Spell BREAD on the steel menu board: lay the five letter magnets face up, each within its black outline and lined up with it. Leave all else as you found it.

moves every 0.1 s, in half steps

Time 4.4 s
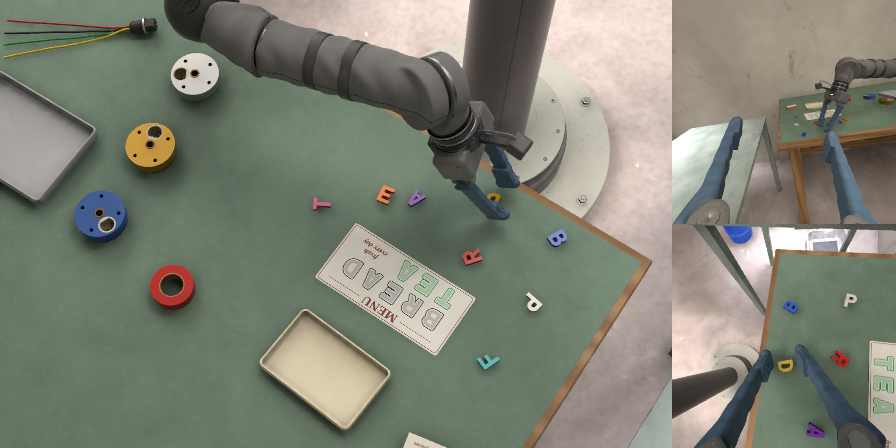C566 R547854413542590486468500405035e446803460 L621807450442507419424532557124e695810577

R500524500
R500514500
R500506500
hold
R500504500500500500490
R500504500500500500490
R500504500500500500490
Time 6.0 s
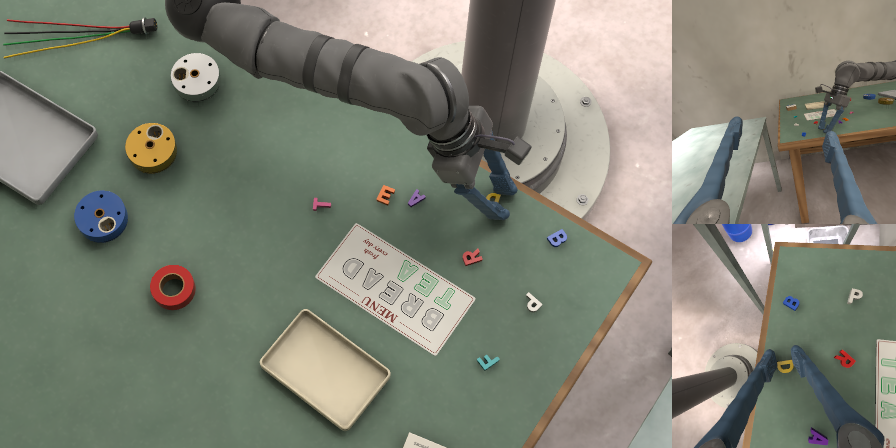C566 R547857413542590486468500405023e446804461 L621807450442507419424532557124e695810577

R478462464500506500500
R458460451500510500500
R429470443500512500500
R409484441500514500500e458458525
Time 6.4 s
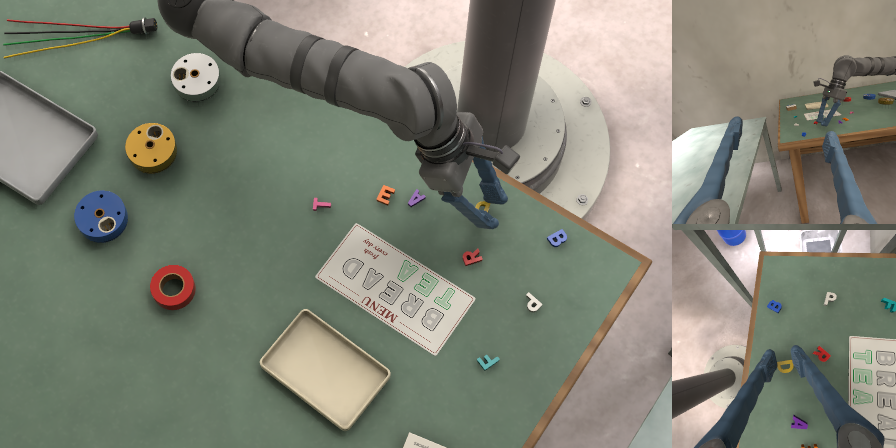C566 R541851406541590484464500407023e443800460 L621807450442507419424532557124e695810577

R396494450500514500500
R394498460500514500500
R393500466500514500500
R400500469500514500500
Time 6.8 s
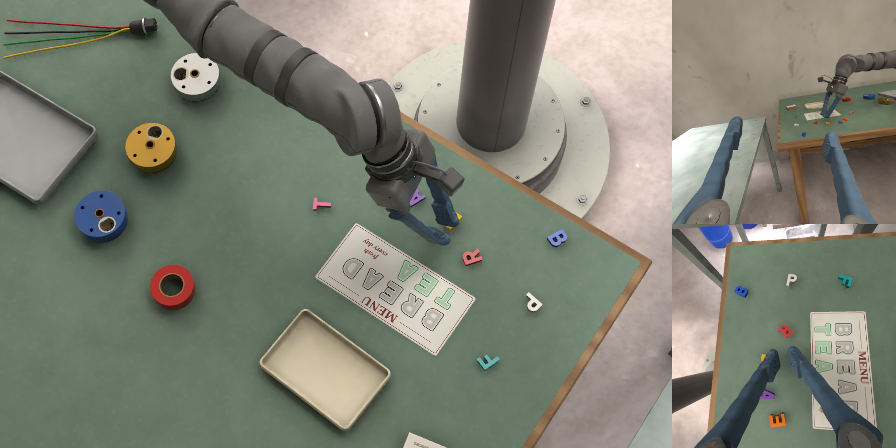C566 R523851399540590481457500410013e435791466 L621807450442507419424532557124e696809577

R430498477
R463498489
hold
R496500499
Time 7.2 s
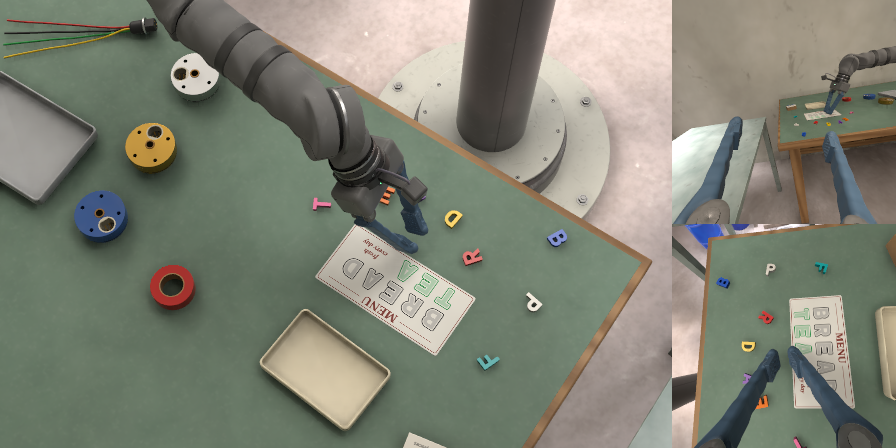C566 R515850396540589479453501412013e431785469 L621807450442507419424532557124e695810577

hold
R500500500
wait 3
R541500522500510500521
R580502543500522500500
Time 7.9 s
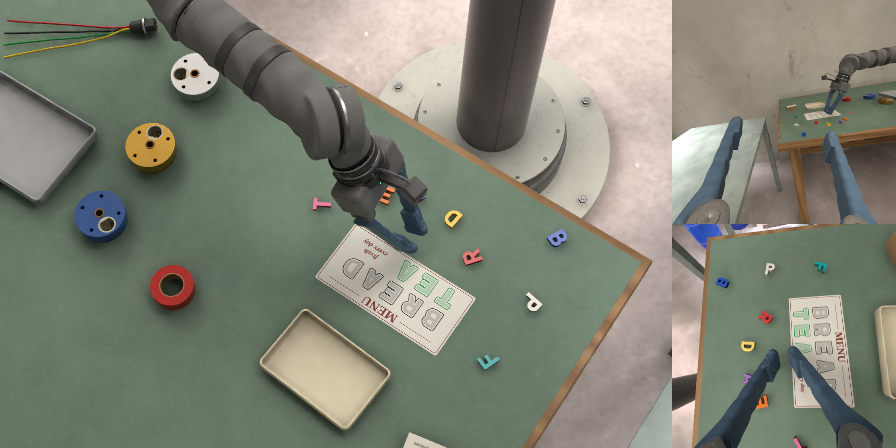C566 R516850396539590479452500412013e431786469 L621807450442507419424532557124e695810577

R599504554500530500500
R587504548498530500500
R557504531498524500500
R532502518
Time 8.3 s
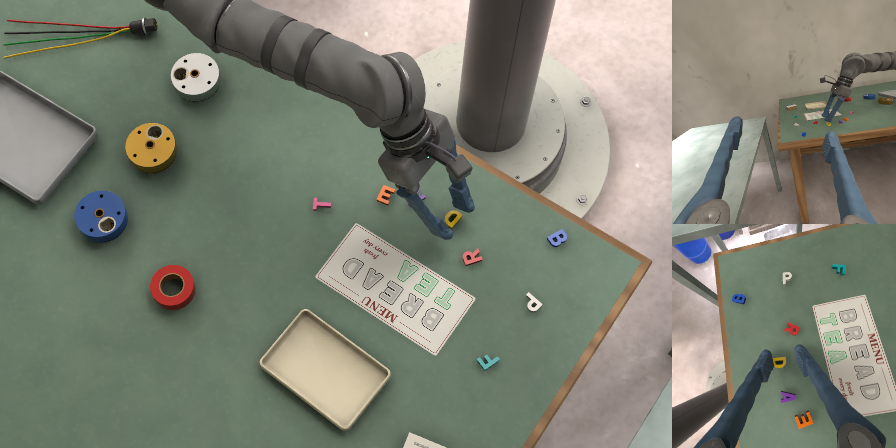C566 R530851404535590473439500421034e436795466 L621807450442507419424532557124e695810577

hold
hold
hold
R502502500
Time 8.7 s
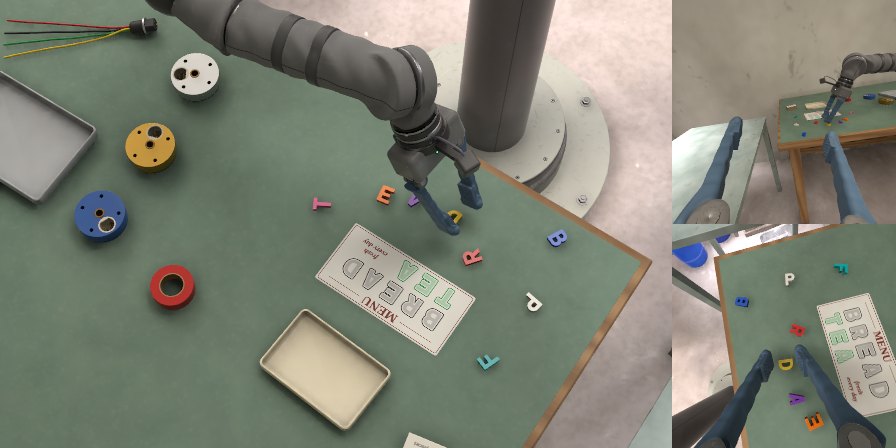C566 R532851405534590472436500423034e437796466 L621807450442507419424532557124e695810577

hold
hold
R500500500
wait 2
R500514500
R500526500
